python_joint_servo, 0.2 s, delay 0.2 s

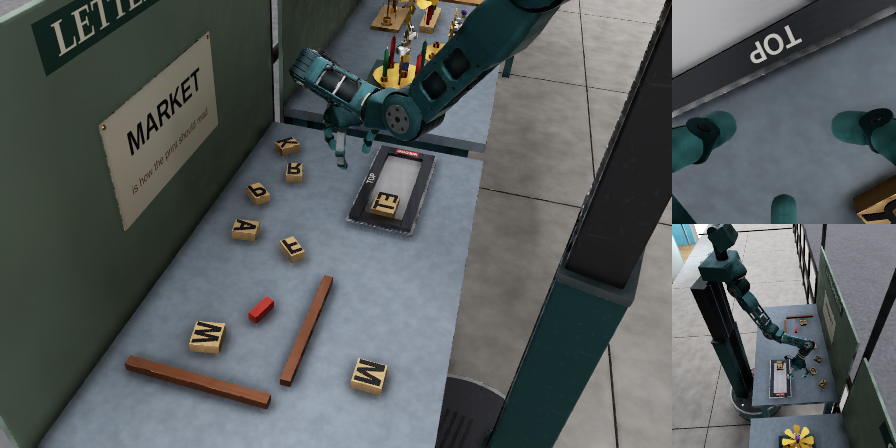R joints 15 26 68 -45 -112 -70, 448 -194 916, -5 -12 -99, 70 70 -12, 69, tips 0 -43 153, 37 21 152, -37 21 152. Torso joints 811. Base. Camera -52 845 1674, 34 -68 -65, -88 -48 4
arm.servo_j([0.264, 0.449, 1.192, -0.782, -1.953, -1.220])
arm.gripper.move(0.069)
arm.move_thumb(0.000, -0.043, 0.153)
arm.move_index(0.037, 0.021, 0.152)
arm.move_middle(-0.037, 0.021, 0.152)
torso.move(0.811)
base.move(0.000, 0.000, 0.000)

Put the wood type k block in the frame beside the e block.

arm.servo_j([0.191, 0.481, 1.074, -0.891, -1.399, -1.687])
arm.move_middle(-0.037, 0.021, 0.153)
